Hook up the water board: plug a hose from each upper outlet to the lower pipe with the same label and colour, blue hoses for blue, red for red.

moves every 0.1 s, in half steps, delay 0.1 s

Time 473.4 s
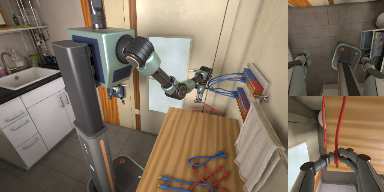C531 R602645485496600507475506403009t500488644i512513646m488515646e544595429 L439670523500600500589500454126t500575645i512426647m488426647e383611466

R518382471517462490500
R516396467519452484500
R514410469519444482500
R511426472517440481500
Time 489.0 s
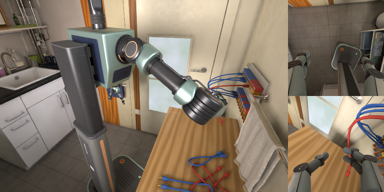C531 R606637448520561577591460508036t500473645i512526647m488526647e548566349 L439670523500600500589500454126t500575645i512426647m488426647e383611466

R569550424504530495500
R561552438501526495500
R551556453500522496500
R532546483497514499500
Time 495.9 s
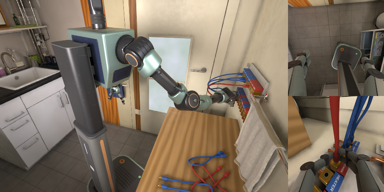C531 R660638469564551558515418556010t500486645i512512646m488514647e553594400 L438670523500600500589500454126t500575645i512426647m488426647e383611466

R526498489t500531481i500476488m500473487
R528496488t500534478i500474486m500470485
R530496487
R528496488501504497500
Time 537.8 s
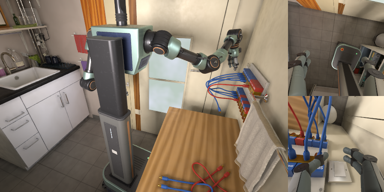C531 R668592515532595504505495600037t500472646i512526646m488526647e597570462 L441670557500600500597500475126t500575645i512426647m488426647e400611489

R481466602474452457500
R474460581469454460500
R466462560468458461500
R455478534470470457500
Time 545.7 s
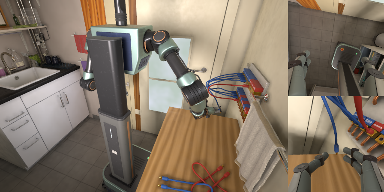C531 R631659470577531555562448442037t500472646i512526646m488526647e557581395 L441670557500600500597500475126t500575645i512426647m488426647e400611489

R541514529
R534512526498500501500
R526510520
R513504511
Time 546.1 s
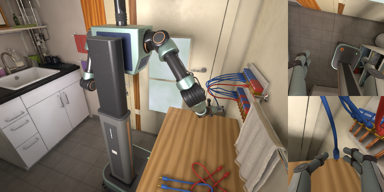C531 R640662476578532555562448442037t500472646i512526646m488526647e559587401 L441670557500600500597500475126t500575645i512426647m488426647e400611489

hold
hold
hold
hold
R500498500502500499500t500506499i500495500m500495500
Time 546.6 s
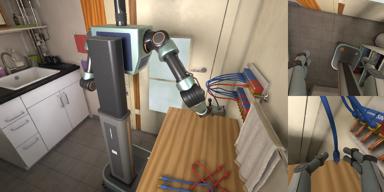C531 R642663477578532554562448442037t500472646i512526646m488526647e559589403 L441670557500600500597500475126t500575645i512426647m488426647e400611489

R498496501502498499500
R498496501502498499500t500506500m500495500
Rt500504500i500495500m500495500
Rt500504500i500495500m500495500
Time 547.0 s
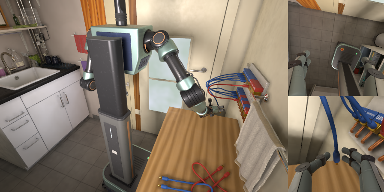C531 R642663477577531555563448442027t500478645i512522646m488522647e559589403 L441670557500600500597500475126t500575645i512426647m488426647e400611489

Rt500505500m500495500
Rt500505500i500495500m500495500
Rt500504500i500495500m500495500
Rt500505500m500495500
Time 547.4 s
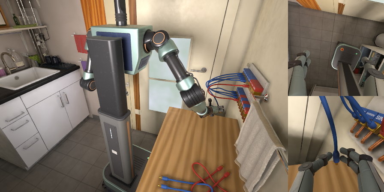C531 R642663477577531555563448442017t500483645i512517646m488516647e559589403 L441670557500600500597500475126t500575645i512426647m488426647e400611489

Rt500499500i500495500m500500499
Rt500501500i500499500m500498500
Rt500514493i500490496m500488495
Rt500529485i500481491m500478491
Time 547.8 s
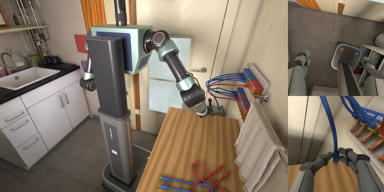C531 R642663477577531555563448442014t500483646i512513647m488515647e559589403 L441670557500600500597500475126t500575645i512426647m488426647e400611489

Rt500536477i500473486m500471485
Ri500473486
hold
Rt500533479
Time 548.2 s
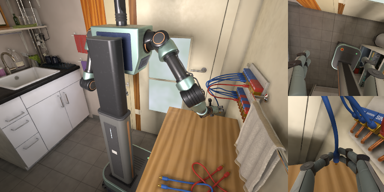C531 R642663477577531555563448442009t500487644i512512646m488514646e559589403 L441670557500600500597500475126t500575645i512426647m488426647e400611489

hold
R498496497501500497500
R496488486497496488500
R494476474491492477500
R490462464486488464500
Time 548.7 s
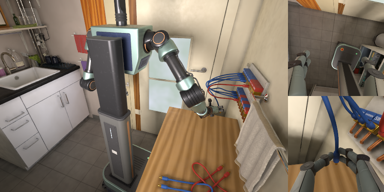C531 R642662476578529556561446442009t500487644i512512646m488514646e559588402 L441670557500600500597500475126t500575645i512426647m488426647e400611489

R490450459483484456500
R494442455482478450500
R502442457479472449500
R510450466478472448500
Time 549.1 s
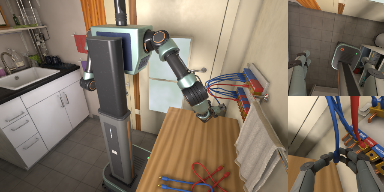C531 R640653468577513562548424457009t500487644i512512646m488514646e560582397 L441670557500600500597500475126t500575645i512426647m488426647e400611489

R518458480477476449500
R519466489476482447500
R517472497476488447500
R513480499479494452500
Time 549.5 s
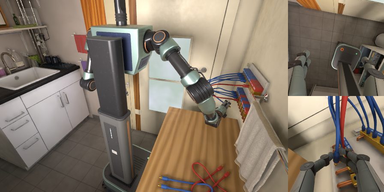C531 R644643463567499574522405479009t500487644i512512646m488514646e564579397 L441670557500600500597500475126t500575645i512426647m488426647e400611489

R515482498482498457500
R519486496485500467500
R520490495490500476500
R512494497495500487500
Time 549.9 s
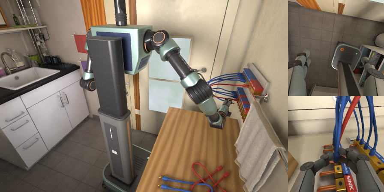C531 R647640462563490577493401493009t500487644i512512646m488514646e565582401 L441670557500600500597500475126t500575645i512426647m488426647e400611489

hold
hold
R497498499
R499498498
R507496496500500504500
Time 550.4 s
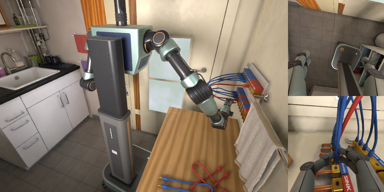C531 R649639462562488577487401495009t500487644i512512646m488514646e566584402 L441670557500600500597500475126t500575645i512426647m488426647e400611489

R513496495501498506500
R516494493501496506500
R516494493501496506500
R516496493
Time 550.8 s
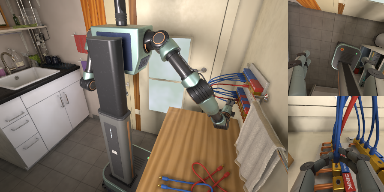C531 R651639461562490578491401494009t500487644i512512646m488514646e567583403 L441670557500600500597500475126t500575645i512426647m488426647e400611489

R516498495
R513498495502502499500
R513496495
R518498492500502500500
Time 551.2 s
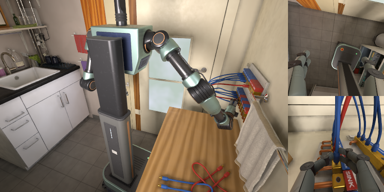C531 R655639460561490578493400493009t500487644i512512646m488514646e568584405 L441670557500600500597500475126t500575645i512426647m488426647e400611489

R526498489
R529500490500502500500
R531498489
R534498487
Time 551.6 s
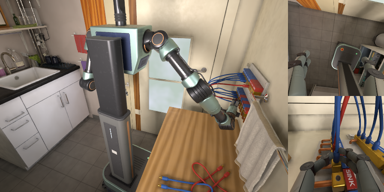C531 R657639459561490578492401493009t500487644i512513646m488514646e569586408 L440671557500600500597500475126t500575645i512426647m488426647e400611489

R537500487
R532500491501504502500
R529498490
R518498494
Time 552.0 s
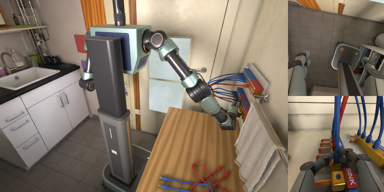C531 R658639459561490579493401493009t500487644i512512646m488514646e570587410 L440671557501600500597500475126t500575645i512426647m488426647e400611489

R506498499500502500500
R498498501500500500500
R494498501
R493498500500500500500
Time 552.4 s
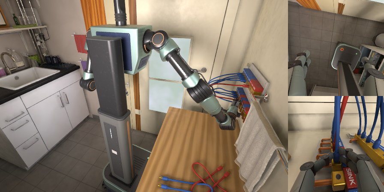C531 R658639459562490578493400493009t500487644i512512646m488514646e569585407 L441670557500600500597500475126t500575645i512426647m488426647e400611489

hold
R494498501
hold
Ri500474486
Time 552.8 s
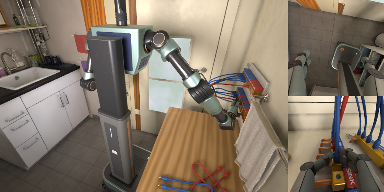C531 R658639459562490578493400493009t500487644i512512646m488514647e569585407 L441670557500600500597500475126t500575645i512426647m488426647e400611489

R497498499t500523487i500482491m500480490
R499498498t500503497i500500498m500498497
Rt500488501i500512500m500510500
Rt500486501i500514500m500512500
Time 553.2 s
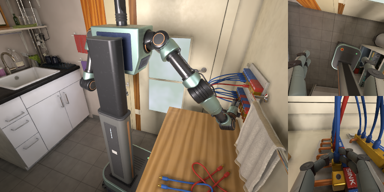C531 R658639459562490578493400493011t500486644i512513646m488515646e569585407 L441670557500600500597500475126t500575645i512426647m488426647e400611489

Rt500485502i500514501m500512501
Rt500493501i500506501m500506501
R497496499t500499500m500502500
R495496496i500499500m500499500
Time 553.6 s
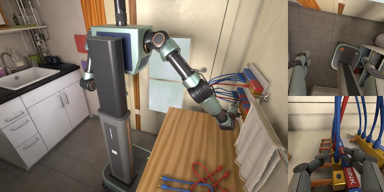C531 R658639458562490578493400493038t500472646i512527647m488527647e569585407 L441670557500600500597500475126t500575645i512426647m488426647e400611489

R488498488
R483500482
R477500474
R473500470
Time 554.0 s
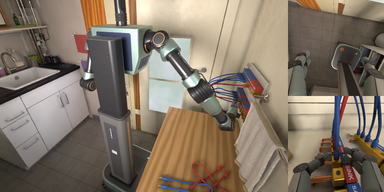C531 R656639456562491578493400493036t500473645i512526647m488526647e568584406 L441670557500600500597500475126t500575645i512426647m488426647e400611489

R459504459503500501500
R444508457507502500500
R430508484520508502500
R424506522532512502500
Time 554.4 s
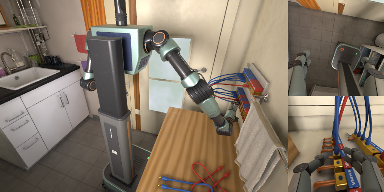C531 R648641448562489578493401491036t500473645i512526647m488526647e565583401 L441670557500600500597500475126t500575645i512426647m488426647e400611489

R440504545532514502500
R463504548524514505500
R483502534
hold
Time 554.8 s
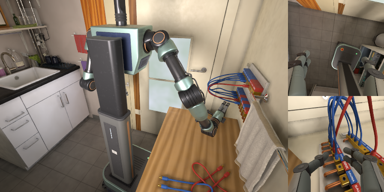C531 R637642454570476568494404472036t500473645i512526647m488526647e556589401 L441670557500600500597500475126t500575645i512426647m488426647e400611489

R498498501500500500500
hold
hold
hold
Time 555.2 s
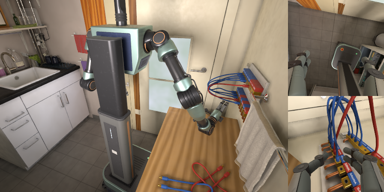C531 R636642456571475566494405471036t500473645i512526647m488526647e555590401 L441670557500600500597500475126t500575645i512426647m488426647e400611489

B492500497
B479501493
B463501488
B451501484
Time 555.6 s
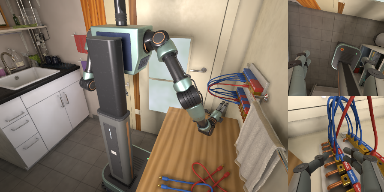C531 R634642451572476566494404471036t500473645i512526647m488526647e550589393 L441671554500600500597500474126t500575645i512426647m488426647e396611483

B442502481
B438502479
B436502479
B443502481
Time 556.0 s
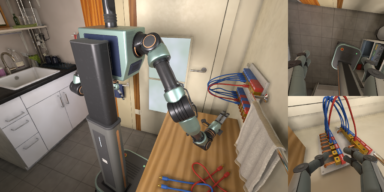C531 R621642423575475562492405471036t500473645i512526647m488526647e537589373 L433670535500600500595500469126t500575645i512426647m488426647e388611470

B452502484
B463502487
B477501492
B489500495
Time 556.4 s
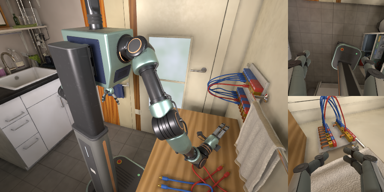C531 R608642397577475558491405471036t500473645i512526647m488526647e522590352 L425670518500600501594500465126t500575645i512426647m488426647e378611456

B490496491
B479492481
B463488470
B450486460
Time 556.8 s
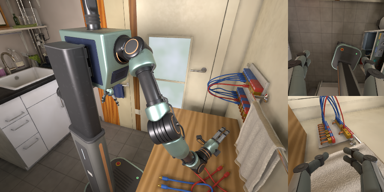C531 R605642386580476555490404473036t500473645i512526647m488526647e514590338 L427671514500600499592500461126t500575645i512426647m488426647e375611450

B442484454
B438482450
B440482452
B447485456
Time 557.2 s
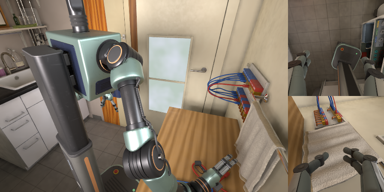C531 R588642338586475544486405473036t500473645i512526647m488526647e492589304 L429670489500600501586500449126t500575645i512426647m488426647e370611434

B456488463
B468491473
B483494485
hold
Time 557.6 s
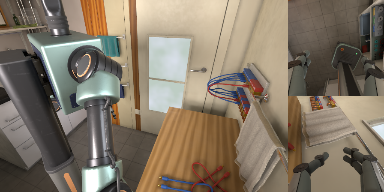C531 R573642307590475536484405475036t500473645i512526647m488526647e477589286 L429670473500600501581500441126t500575645i512426647m488426647e366611426

R507500508500500500500
hold
hold
hold
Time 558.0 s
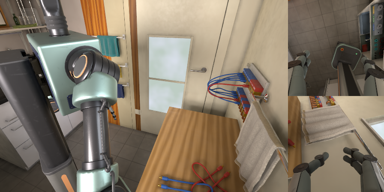C531 R574642308590475535484405475036t500473645i512526647m488526647e477590287 L430671474500600500581500441126t500575645i512426647m488426647e367611426

hold
hold
hold
hold
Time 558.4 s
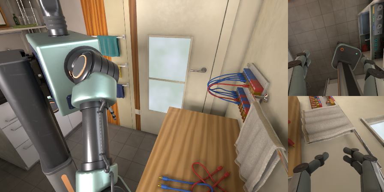C531 R573642307590475535483405475036t500473645i512526647m488526647e477590286 L430670473500600500581500441126t500575645i512426647m488426647e366611425

R499500503
R498508501e500510500 L498510501e500510500
R497524499e500526500 L498526501e500526500
R498538501e500540500 L498540501e500540500
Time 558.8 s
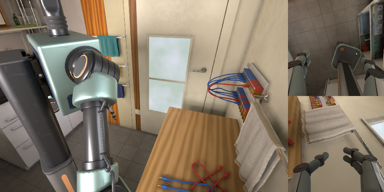C531 R573643307590475535484405475036t500473645i512526647m488526647e477590287 L430671473500600500581500441126t500575645i512426647m488426647e366612425

R500540500e501542497 L500540500e500544500
R500532500e501534497 L500532500e500536500
Re501516497 L498516501e500520500
R498502501
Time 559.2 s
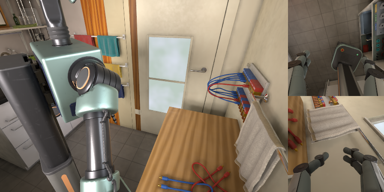C531 R573651307590475535484405475036t500473645i512526647m488526647e477599286 L430680473500600500581500441126t500575645i512426647m488426647e366621425

L498500501
hold
hold
R502498508513508502500
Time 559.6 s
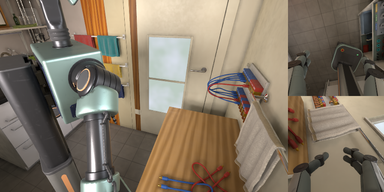C531 R573651307590475535484405475036t500473645i512526647m488526647e477599286 L430680473500600500581500441126t500575645i512426647m488426647e366620425

R504498514527516503500
R505498520541522503500
R508498521550526503500
R509500523558530503500
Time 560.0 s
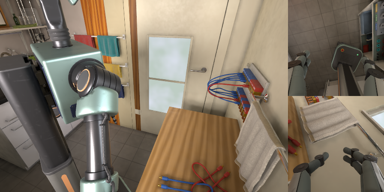C531 R574651309593472522482410461036t500473645i512526647m488526647e475602289 L430680473500600500581500441126t500575645i512426647m488426647e366620425

R512500523559530502500
R512500523561530501500
R513500522561528501500
R514502524562528498500
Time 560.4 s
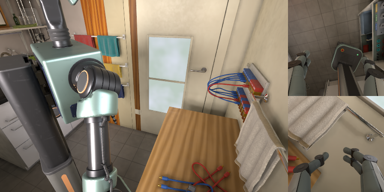C531 R577651313595470489471433432036t500473645i512526647m488526647e472610298 L430680473500600500581500441126t500575645i512426647m488426647e366620425

R515500526562528495500
R516500528562528495500
R516500528560528495500
R519500528560528495500
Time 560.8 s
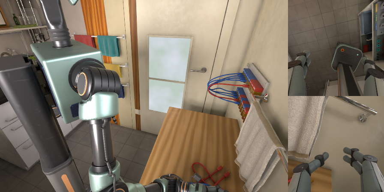C531 R580652317588481456453473416036t500473645i512526647m488526647e474618310 L430680473500600500581500441126t500575645i512426647m488426647e366620425

R520500530559530493500
R522500533560532492500
R521500536559532493500
R523498540559532493500
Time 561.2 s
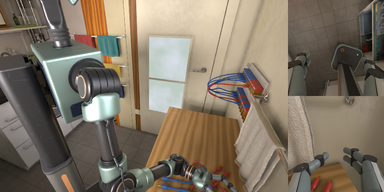C531 R584653322577498436437506423036t500473645i512526647m488526647e479621319 L430680473500600500581500441126t500575645i512426647m488426647e366620425

R525498541559534493500
R525498546559534493500
R525498550560534495500
R525500555558532496500
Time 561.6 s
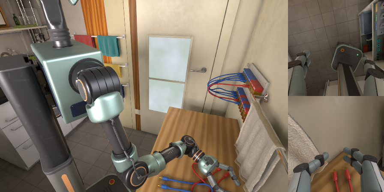C531 R589654331561524424422538449036t500473645i512526647m488526647e490622331 L430680473500600500581500441126t500575645i512426647m488426647e366620425

R529500560559530498500
R528502563561530496500
R528506558561530496500
R526508552559532498500
